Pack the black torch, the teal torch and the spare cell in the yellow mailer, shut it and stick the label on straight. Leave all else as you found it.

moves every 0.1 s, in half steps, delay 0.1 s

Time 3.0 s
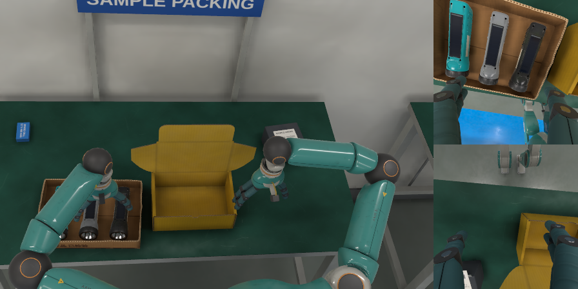C552 R569827457500600501403500477126t500425646i512574647m488574647e643781456 L457838445500600500597500524126t500575645i512426647m488426647e429792377

hold
R500496500 L500496500
R500486500e497506507 L500486500e499500502
R500474500e493506510 L500474500e498492504
R500464500502500501500e492496508 L500464500e498484504
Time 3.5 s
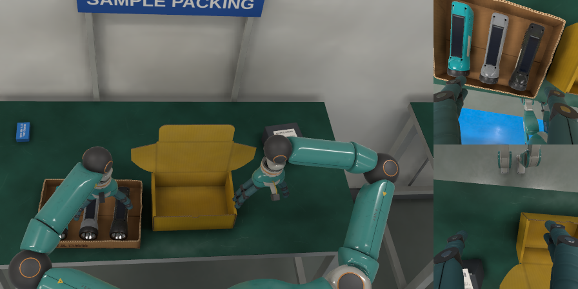C552 R569823457500600501403500477126t500425646i512574647m488574647e642782457 L457835445500600500597500524126t500575645i512426647m488426647e429791378

R500454500e491486505 L500454500502500501500e500480504
R501454498e492480503 L500454500e501476503
R501456498e493476501 L501456498e501472503
R500454500e494470499 L500454500e504466502
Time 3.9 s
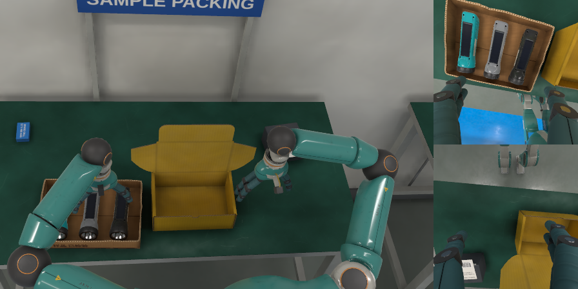C552 R569813457499600502403500477126t500425646i512574647m488574647e641778457 L457824445500600501597500524126t500575645i512426647m488426647e429786378

R500458500e495468498 L500458500e502466501
R500462500e497466497 L500460500500500500500e503466499
R500454500502500501500e498462495 L500454500e503462499
R500452500e497460492 L500452500e503458497
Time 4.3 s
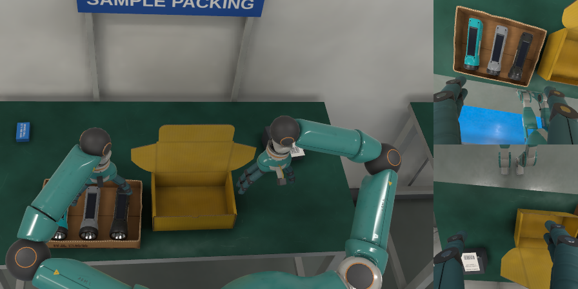C552 R569803457499600502403500477126t500425646i512574647m488574647e640770457 L456814445500600501597500524126t500575645i512426647m488426647e430778378

R500456500e498460490 L500456500502500501500e503456497
R501456498e498458490 L501454498e503458497
R501456498e499458487 L501456498e505458498
R498454499502500501500e498458486 L500456500e508458497
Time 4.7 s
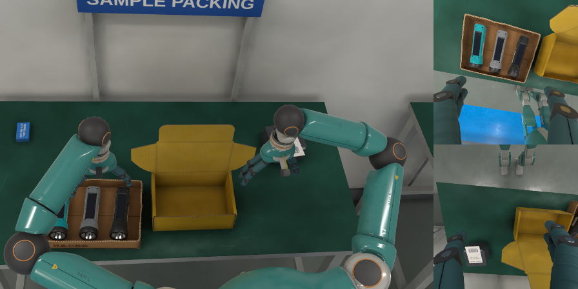C552 R569793457499600502403500477126t500425646i512574647m488574647e640761454 L457804444499600502597500524126t500575645i512426647m488426647e431768378

R498458499e498460484 L500458500e510458498
R500462500e499464482 L500460500e511460496
R499466502e497468481 L502466501e512464497
R499474502498500499500e496474479 L501476503498500499500e514470498
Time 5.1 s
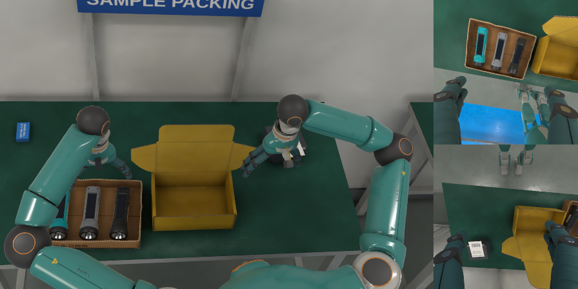C552 R569783457499600503403500477126t500425646i512574647m488574647e639752450 L457794444499600502597500524126t500575645i512426647m488426647e433759377

R501488503496500498500e496484481 L499490502e514478498
R500502504e496502489 L499502502498500499500e509494500
R498510504498500499500 L499512502
hold
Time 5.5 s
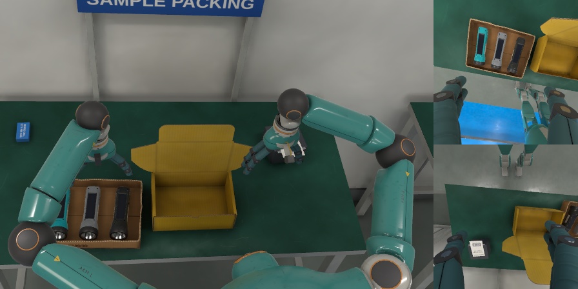C552 R569784457500600500403500477126t500425646i512574647m488574647e638752448 L457795445500600499597500524126t500575645i512426647m488426647e436758377

hold
hold
L501494498500500500500
E488513
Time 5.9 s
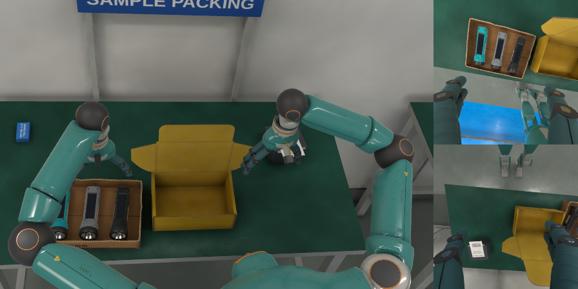C552 R569783457500600501403500477126t500425646i512574647m488574647e638752448 L457794445500600500597500524126t500575645i512426647m488426647e435758377

E467536
E448557
E445560
E461542
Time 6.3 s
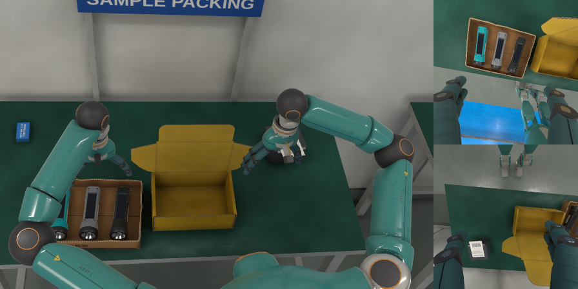C552 R569783457500600501403500477126t500425646i512574647m488574647e638752448 L457794445500600500597500524126t500575645i512426647m488426647e436758377

hold
hold
hold
hold
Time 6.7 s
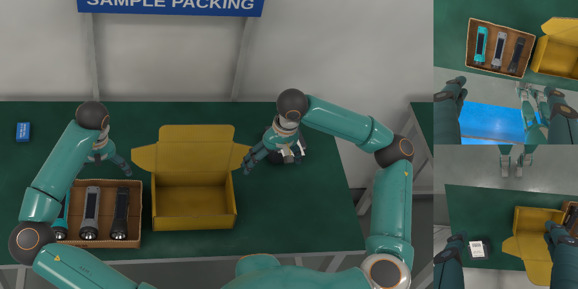C552 R569783457500600501403500477126t500425646i512574647m488574647e638752448 L457794445500600500597500524126t500575645i512426647m488426647e436758377

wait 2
L507526507502508498500t500496500i500504500m500504500
L514554513505516497500t500488500i500512500m500512500
L519574518507520497500t500488500i500512500m500512500
L521580520511520498500t500490500i500511500m500511500
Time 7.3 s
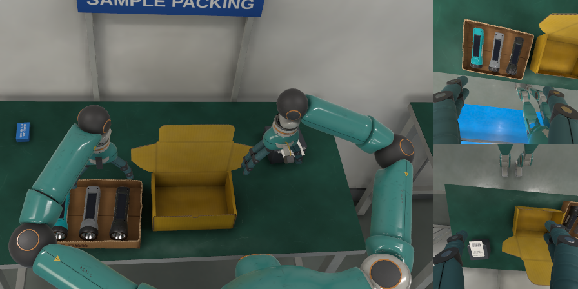C552 R569783457500600501403500477126t500425646i512574647m488574647e638752448 L458802447502600502599498517117t500568646i512434647m488434647e435762377

L520586516517518497500t500493500i500511500m500511500
L518586513523516498500t500494500i500511500m500511500
L517582509526512500500t500494500i500511500m500511500
L515580507528506501500t500494500i500511500m500511500
